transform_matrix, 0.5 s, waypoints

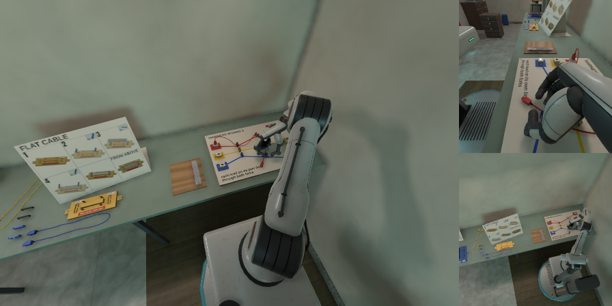R 484 -221 850, -52 17 -84, 30 95 1, 16, tips 24 40 155, 24 94 157, 9 62 105, -14 57 94, -31 55 85. Base. Camera 13 134 1580, 59 -18 -79, -29 -96 0
matrix: -0.802 0.299 -0.517 0.484 0.246 0.954 0.169 -0.221 0.544 0.008 -0.839 0.850; gripper: 0.016; thumb: 0.024 0.040 0.155; index: 0.024 0.094 0.157; middle: 0.009 0.062 0.105; ring: -0.014 0.057 0.094; little: -0.031 0.055 0.085
base: 0.000 0.000 0.000

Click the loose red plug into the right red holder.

matrix: -0.778 0.388 -0.494 0.464 0.329 0.921 0.207 -0.189 0.536 -0.002 -0.844 0.810; thumb: 0.024 0.041 0.154; index: 0.025 0.093 0.156; ring: -0.014 0.057 0.093; little: -0.030 0.055 0.085
